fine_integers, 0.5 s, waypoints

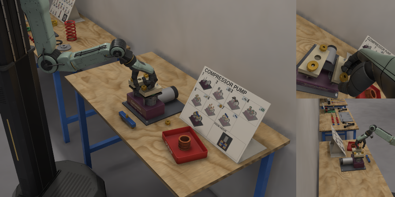R 515 147 190, 0 -1 -100, 80 60 -1, 34, tips 19 29 149, 30 83 150, 8 82 150, -13 48 79. Base. Camera 1029 -1315 1103, -27 80 -54, 95 31 -1
51530,14737,18954,14058,28017,-152,3431,1932,2928,14880,3038,8289,14968,779,8248,14961,-1331,4850,7942,0,0,0

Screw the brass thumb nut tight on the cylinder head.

51647,14700,18980,2830,31258,-48,3395,1944,2938,14881,3037,8296,14966,778,8209,14963,-1330,4850,7953,22,-11,-1
